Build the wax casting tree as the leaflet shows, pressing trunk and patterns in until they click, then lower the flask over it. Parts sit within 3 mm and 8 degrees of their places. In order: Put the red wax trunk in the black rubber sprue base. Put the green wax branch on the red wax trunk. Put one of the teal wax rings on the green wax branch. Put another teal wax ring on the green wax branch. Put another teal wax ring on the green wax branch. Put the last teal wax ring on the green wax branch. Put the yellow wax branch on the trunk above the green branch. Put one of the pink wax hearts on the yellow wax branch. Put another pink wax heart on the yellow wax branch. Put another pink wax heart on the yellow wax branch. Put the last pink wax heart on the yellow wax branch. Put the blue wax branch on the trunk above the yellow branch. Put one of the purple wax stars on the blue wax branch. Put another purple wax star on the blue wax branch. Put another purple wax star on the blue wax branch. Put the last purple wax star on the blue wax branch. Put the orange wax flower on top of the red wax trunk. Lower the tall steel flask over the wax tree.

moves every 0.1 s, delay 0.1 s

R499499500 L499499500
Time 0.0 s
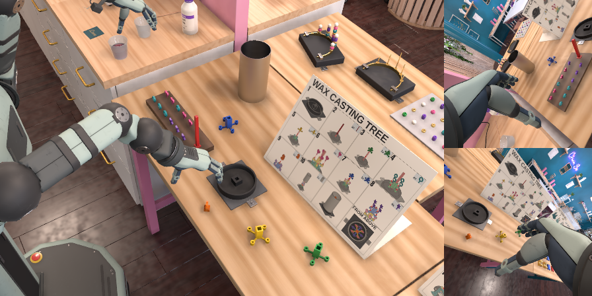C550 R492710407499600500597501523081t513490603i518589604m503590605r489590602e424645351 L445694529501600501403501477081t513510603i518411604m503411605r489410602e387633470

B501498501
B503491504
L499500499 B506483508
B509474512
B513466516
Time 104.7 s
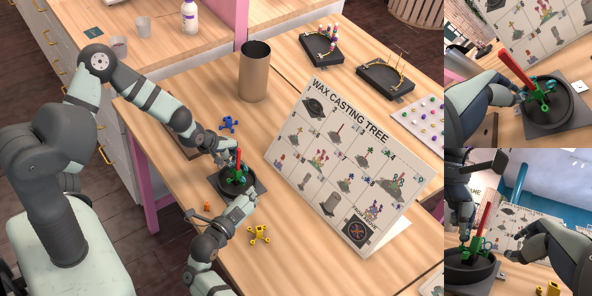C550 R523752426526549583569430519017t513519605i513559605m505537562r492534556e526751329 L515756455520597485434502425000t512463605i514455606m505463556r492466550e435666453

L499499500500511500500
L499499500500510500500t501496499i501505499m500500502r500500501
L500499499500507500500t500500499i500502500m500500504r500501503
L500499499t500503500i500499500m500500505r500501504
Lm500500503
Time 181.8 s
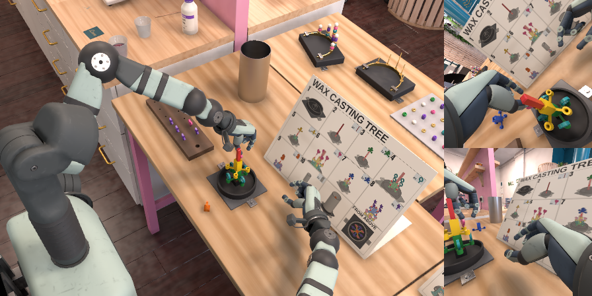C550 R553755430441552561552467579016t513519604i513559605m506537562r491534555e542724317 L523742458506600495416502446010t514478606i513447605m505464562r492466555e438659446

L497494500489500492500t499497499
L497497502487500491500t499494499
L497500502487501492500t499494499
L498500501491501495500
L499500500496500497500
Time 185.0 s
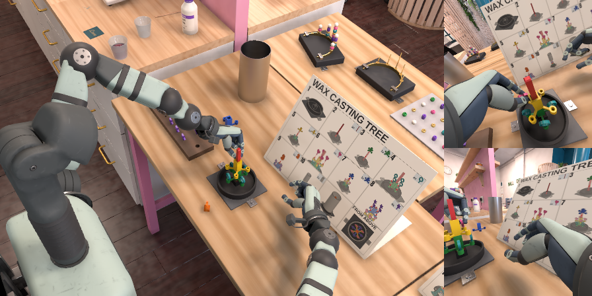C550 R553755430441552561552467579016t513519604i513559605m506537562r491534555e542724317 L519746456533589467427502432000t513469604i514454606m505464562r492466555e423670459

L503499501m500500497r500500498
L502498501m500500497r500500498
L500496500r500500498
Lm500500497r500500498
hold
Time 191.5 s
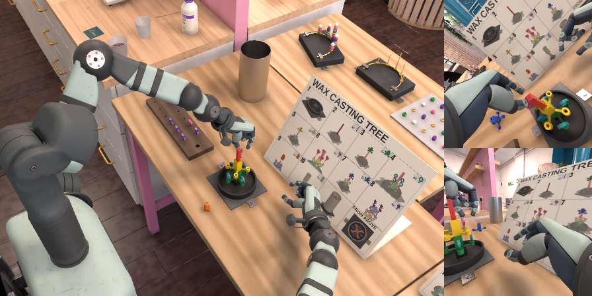C550 R553755430441552561552467579016t513519604i513559605m506537562r491534555e542724317 L523741458508599491416501446005t513474604i513448605m506464562r492467556e436660448

L498504501
L498505500
L499509499
L499513499
L498515500
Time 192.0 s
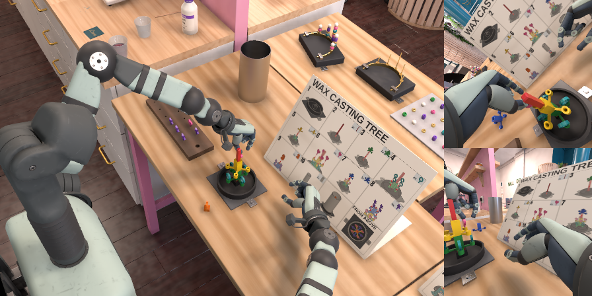C550 R553755430441552561552467579016t513519604i513559605m506537562r491534555e542724317 L523742458507600493416502446005t513473604i513448605m506464562r492467556e438660447

L498516500t499504502
Lt499506502
L498514501
L498508501t499508503
L498502501t498508503
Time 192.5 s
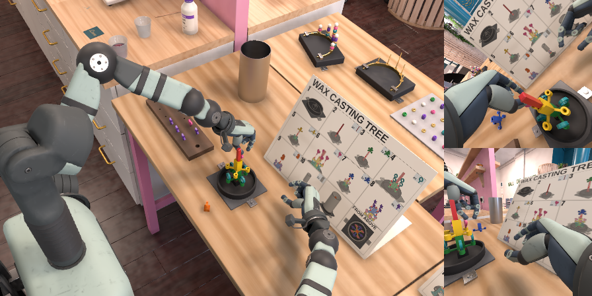C550 R552755430441552561552466579016t513519604i513559605m506537562r491534555e542724317 L523742458508599493416503446002t514470603i513448605m506464562r492467556e439661448

L498498500t498508502
L497495499500500500500t498507501
L496494499495500496500
L496494500489500492500t499500500
L497496502486500491500t501496499
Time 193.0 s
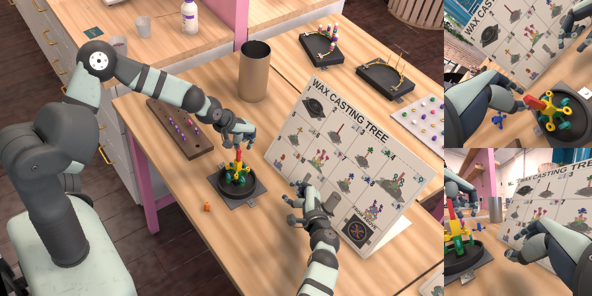C550 R553755430441552561552467579016t513519604i513559605m506537562r491534555e542724317 L523741458508599490416502446010t512479606i513448605m506464562r492467556e436660448

L498499502487500491500
L499500501492500494500t501497499
L499500499496501498500
hold
L499499499500500499500
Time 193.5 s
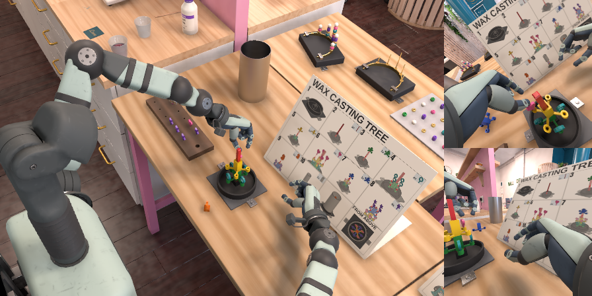C550 R553755431441552561552467579016t513519604i513559605m506537562r491534555e542724317 L523740458519594472415501447006t513474604i513448605m506464562r492467556e428665455

hold
hold
hold
hold
L498500498499497499500
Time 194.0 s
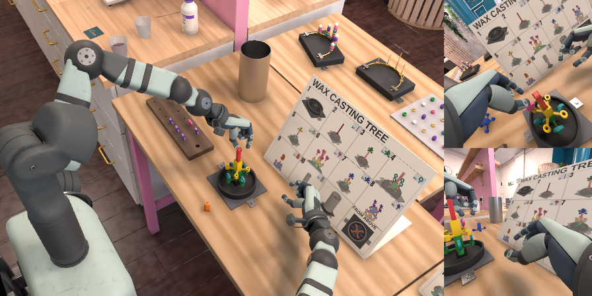C550 R553755430441552561552467579016t513519604i513559605m506537562r491534555e542724317 L523740458520594472415502447006t513474604i513448605m506464562r492467556e427666456

L496501497498494498500
L493502495496491497500
L491502495496488496500
L492504495496489497500
L495507496497492498500
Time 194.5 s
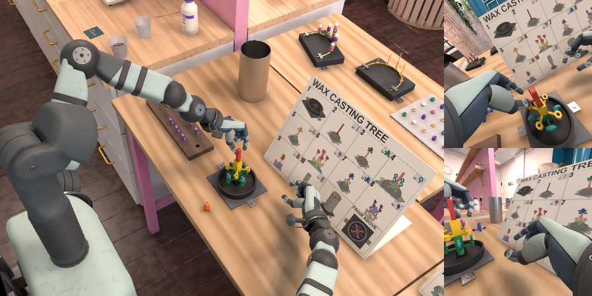C550 R553755430441552561552467579016t513519604i513559605m506537562r491534555e542724317 L520741457529591470425503434006t513474604i513448605m506464562r492467556e425666457

L497510498e503509505
L499511499
L499507499
hold
hold
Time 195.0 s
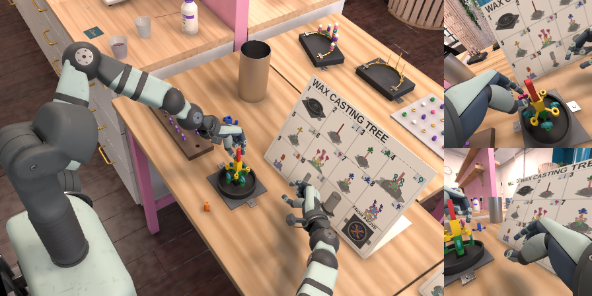C550 R553755430441552561552467579016t513519604i513559605m506537562r491534555e542724317 L520746457531590470428502431006t513474604i513448605m506464562r492467556e425669458

Lt500499500i500502500
Lt500496500i500505500
Li500505500
Lt500495500i501506500
Lt500496500i501506500
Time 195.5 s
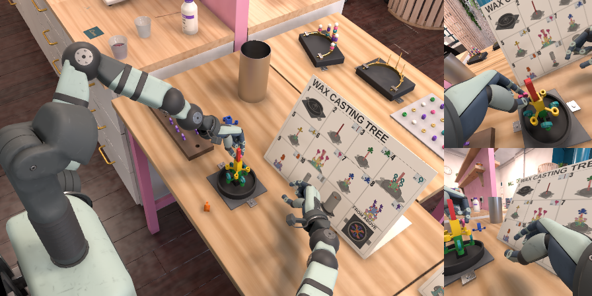C550 R553755430441552561552467579016t513519604i513559605m506537562r491534555e542724317 L520746456531590470428502431000t513471604i513452606m506464562r492467556e425669458

Lt500496500i501505499
Lt500499500i500503499
Lt500495498i501507498m500500499r500499499
Lt501493497i502509497m500500497r500500497
L499498499t501492498i502510497
L499496499m500500497r500500498
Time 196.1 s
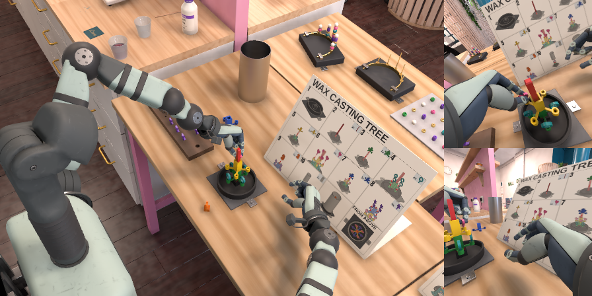C550 R553755430441552561552467579016t513519604i513559605m506537562r491534555e542724317 L520746456531590470428502431000t513468604i514455606m506464560r492466554e425669458

Lm500500497r500500498
Lt501492497r500500498
Lm500500497r500500498
hold
Lr500499498
Lm500499499
hold
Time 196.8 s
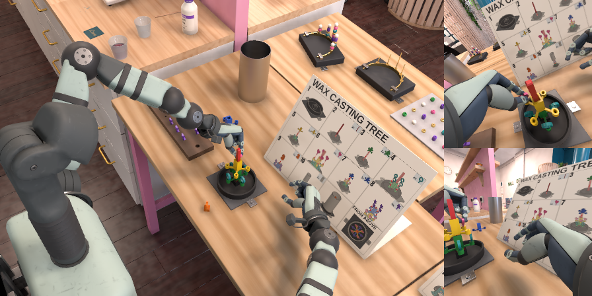C550 R553755430441552561552467579016t513519604i513559605m506537562r491534555e542724317 L520745457531590470428502431000t513468604i515455606m506464555r492466550e424668458

hold
L500501498m500500499r499499499
L501502498t501494499i501506498r500499499
L501502499t500498499i500502499m500500501
Lt500501500i500499500m500500501r501501501
Lr500501501
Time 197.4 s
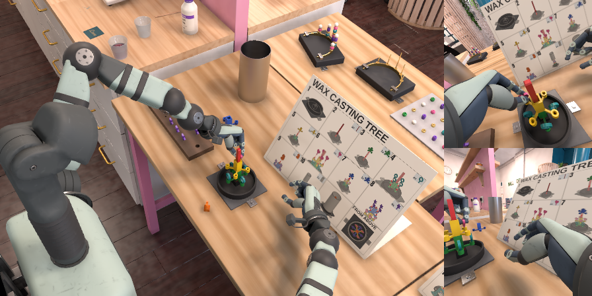C550 R553755430441552561552467579016t513519604i513559605m506537562r491534555e542724317 L520746456532590470428502431000t513468605i515455606m506463554r492464548e425669458

Lt500501500
Lt500501500i500499500
Lt500503500i499497500
Lt500506500i499492500m500500502r500500502
Lt500505500i499494500m500501504r500501504
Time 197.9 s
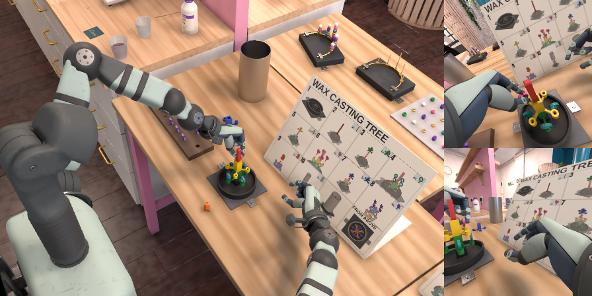C550 R553755430441552561552467579016t513519604i513559605m506537562r491534555e542724317 L520746456531590470428502431000t513470605i515453606m506463555r492465549e425669458

L499499499t500502500i499497499m500501505r500501505
L499498499m500500504
L499493500t500499500r500500502
L497488502m500500502
L490490511501501501500r500500501
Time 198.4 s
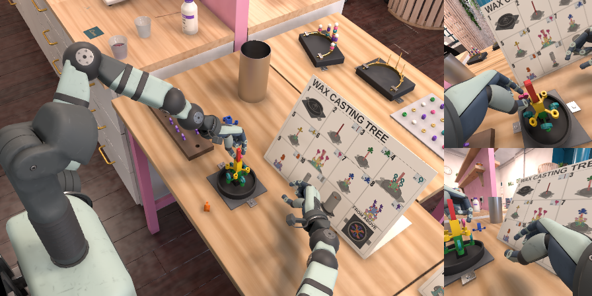C550 R553755430441552561552467579016t513519604i513559605m506537562r491534555e542724317 L520745456531590470428502431007t513475605i513448605m506464560r492466554e425668458

L482496520502502502500
L476502529504502503500
L471506534504502503500
L469508536504503504500
L469509536505503504500
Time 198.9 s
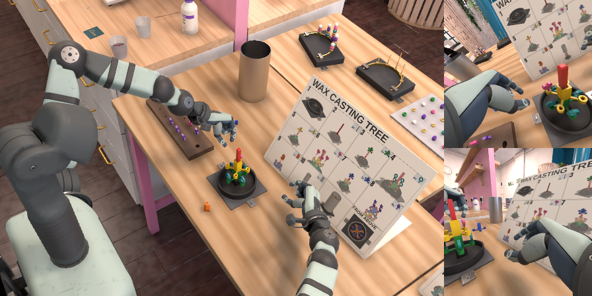C550 R553755430441552561552467579016t513519604i513559605m506537562r491534555e542724317 L510744469527592473426502433006t513474605i513447605m506464562r492466555e415670460

L469508536505503504500
L469508536504503504500
L469508536504503504500e485512504
L470509535505503504500
L471508534505503504500
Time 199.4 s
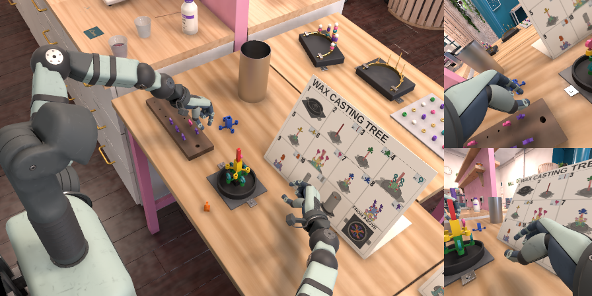C550 R553755430441552561552467579016t513519604i513559605m506537562r491534555e542724317 L495748487520596479422502437006t513474605i513447605m506464562r492466555e403675462

L474508530504502503500
L483510519502501502500
L491510508501501501500
L497506502
L499502499
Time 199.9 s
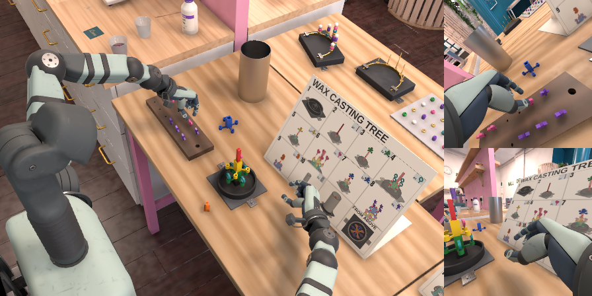C550 R553755431441552561552467579016t513519604i513559605m506537562r491534555e542724317 L483754503514598484420502440006t513474605i513447605m506464562r492466555e400679464

hold
hold
hold
L500506498
L500512498500501500500
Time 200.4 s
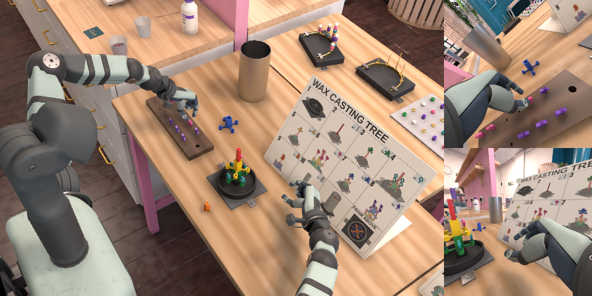C550 R553755430441552561552467579016t513519604i513559605m506537562r491534555e542724317 L483755503514598484419502441006t513474605i513447605m506464562r492466555e400679464

L499515499
L499513499
L499507498
hold
hold
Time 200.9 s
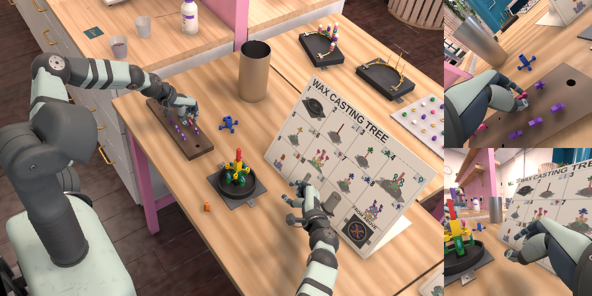C550 R553755431441552561552467579016t513519604i513559605m506537562r491534555e542724317 L483762503514598484419502441006t513474605i513447605m506464562r492466555e401682465

Lt500498500i500501500
Lt500495500i500504500
Lt500495500
Lt500495500i500505500
Lt500495500i501505500
Lt500495500i501505500
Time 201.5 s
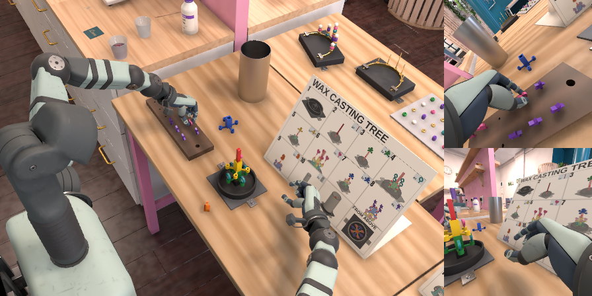C550 R553755431441552561552467579016t513519604i513559605m506537562r491534555e542724317 L483762503514598484419502441000t513469605i513451605m506464562r492466555e401682465

Lt500498499i500502499
Lt501494497i501506497m500500499r500500499
Lt501493497i501507497m500500497r500500497
L500492498
L500484495m500500497r500500498
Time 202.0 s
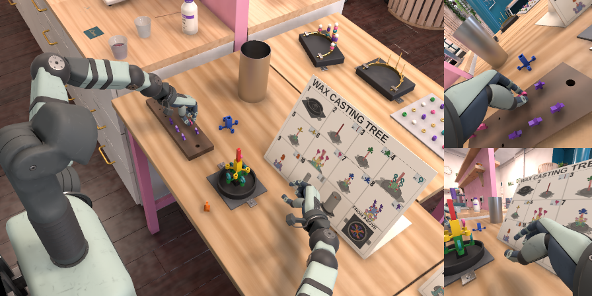C550 R553755430441552561552467579016t513519604i513559605m506537562r491534555e542724317 L483762503514598484419502441000t513467604i514454605m506464561r492466555e401682465

L500476484m500500497r500500498
L501472472r500500498
L506473462m500500497r500500498e492488493
L514477457e501486494
L523485457r500499498
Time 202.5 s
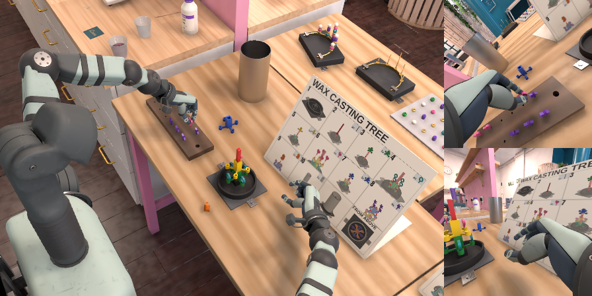C550 R553755430441552561552467579016t513519604i513559605m506537562r491534555e542724317 L483752495514598484419502441000t513467604i514454605m506464557r492466551e396676462

L530490459m500499499
L532493459
L532493460500501500500
L531491459r500499499
L529489458
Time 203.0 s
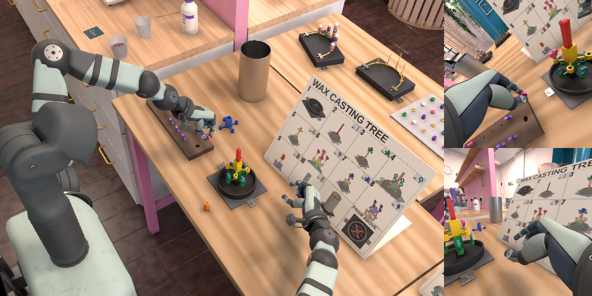C550 R553755431441552561552467579016t513519604i513559605m506537562r491534555e542724317 L499745471513598484419502442000t513467604i514454605m506463555r492465549e409667458

L525488459
L520490464
L513496475
L506502487
L501503495
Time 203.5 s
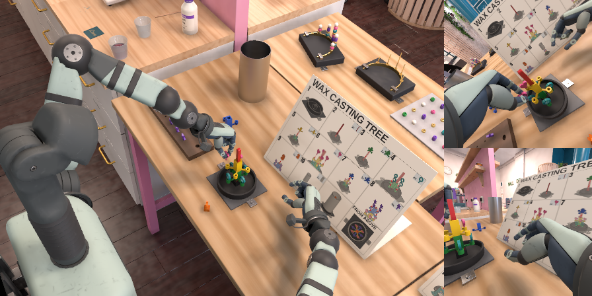C550 R553755430441552561552467579016t513519604i513559605m506537562r491534555e542724317 L511741452513598484419502442000t513467604i514454605m506463555r492464548e424659451

hold
hold
hold
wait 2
L500500500501500500500
L499500500
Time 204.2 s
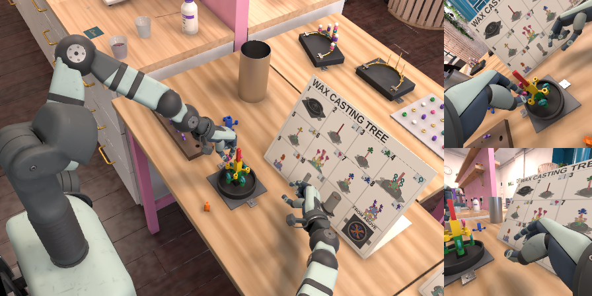C550 R553755430441552561552467579016t513519604i513559605m506537562r491534555e542724317 L512742451513598484419502442000t513467604i514454605m506463555r492464548e425659451

L499499500
hold
hold
hold
L499500498502499500500
L499501498505497501500
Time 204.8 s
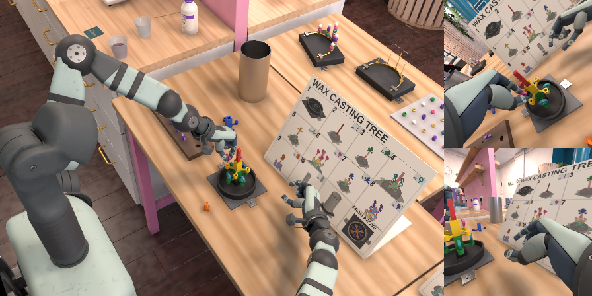C550 R553755430441552561552467579016t513519604i513559605m506537562r491534555e542724317 L512742451513598485419502442000t513467604i514454605m506463555r492464548e425659451

L499502497506497501500
L499504497505498501500
L499507498
L498508500
L498505500
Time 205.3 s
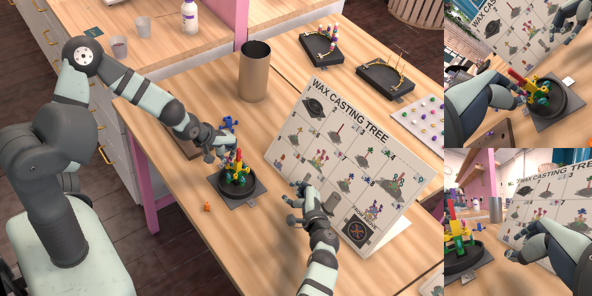C550 R553755430441552561552467579016t513519604i513559605m506537562r491534555e542724317 L512745450512599493421506439000t513467604i514454605m506463555r492464548e430657448

hold
L499500499
hold
hold
hold
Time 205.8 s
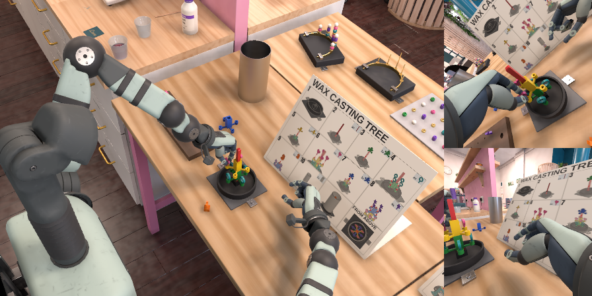C550 R553755430441552561552467579016t513519604i513559605m506537562r491534555e542724317 L511746450512599493421505439000t513467604i514454605m506463555r492464548e431657448

Lt500496499i500503499
Lt499500500i500501500
Lt500501500i500499500
hold
Lt501501500i500499500
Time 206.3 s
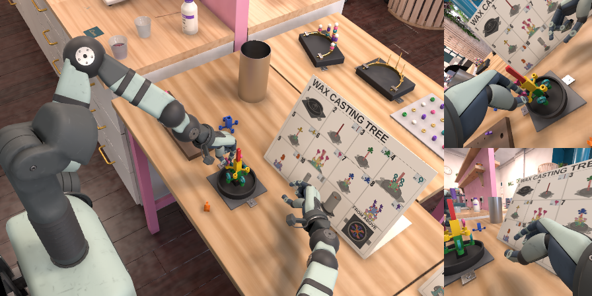C550 R553755430441552561552467579016t513519604i513559605m506537562r491534555e542724317 L511746451512599493421505439000t512469604i513453605m506463555r492464548e431657448

Li500499500
Lt500504500i499496500
hold
Lm500500502r500501502
Lt500502500r500501504
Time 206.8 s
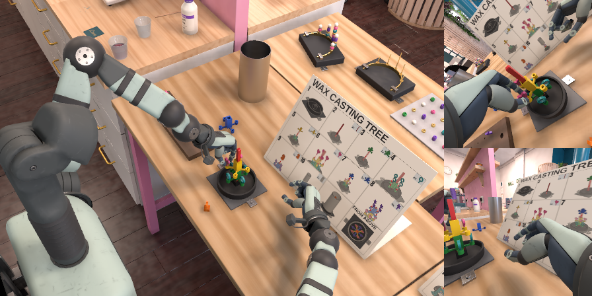C550 R553755430441552561552467579016t513519604i513559605m506537562r491534555e542724317 L511746451512599493421505439004t513472604i513449605m506463555r492464548e431657448

Li500499500m500502504r500502505
Lt500501500m500501504r500501505
L499497499m500500502
L499493499m500500502
L500490499r500500501e498500500
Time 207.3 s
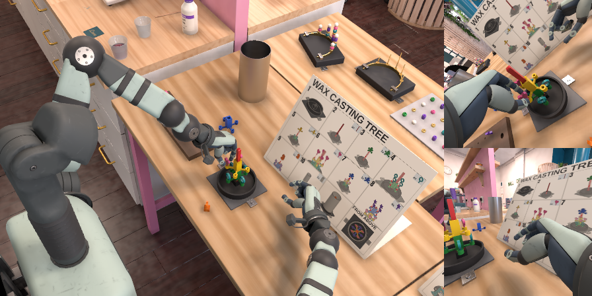C550 R553755430441552561552467579016t513519604i513559605m506537562r491534555e542724317 L511745451512599493421505439005t513473604i513448605m506464559r492466555e430657448

L499489499m499500502
L500491500501500501500m499500502
L502494500502501502500
L504497501503503504500m500499501
L506497503505505506500
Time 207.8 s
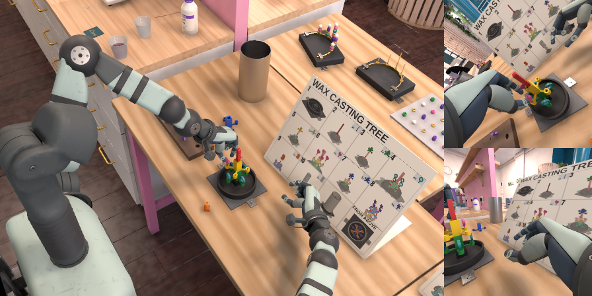C550 R553755430441552561552467579016t513519604i513559605m506537562r491534555e542724317 L512741451510599494420505440005t513474604i513448605m505464562r492466555e429656447

L507497503506505506500
L505497501504504504500
L502498500502502502500
L500498500501501501500
L499499500
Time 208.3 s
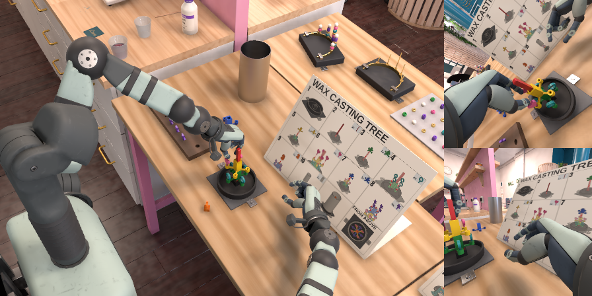C550 R553755430441552561552467579016t513519604i513559605m506537562r491534555e542724317 L515740452502600501416502446006t513474604i513448605m505463562r492466555e434654443

hold
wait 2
L498502499
L498504500500501500500
L498505500
L499506499
